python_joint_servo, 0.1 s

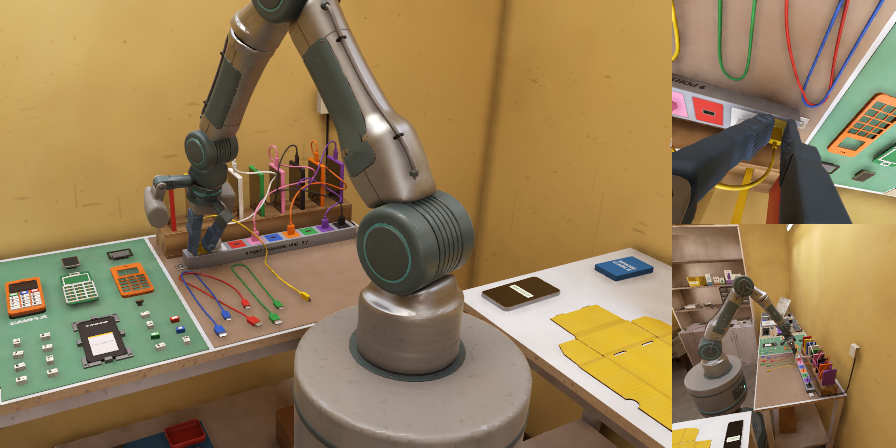R joints -38 32 115 -5 13 20, 478 350 48, 27 19 -94, -40 91 7, 14. Torso joints 171. Base. Camera -764 212 622, 91 -11 -39, -11 -99 3
arm.servo_j([-0.672, 0.559, 2.013, -0.080, 0.232, 0.347])
arm.gripper.move(0.014)
torso.move(0.171)
base.move(0.000, 0.000, 0.000)

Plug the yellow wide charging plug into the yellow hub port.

arm.servo_j([-0.673, 0.560, 2.014, -0.081, 0.232, 0.350])
arm.gripper.move(0.029)
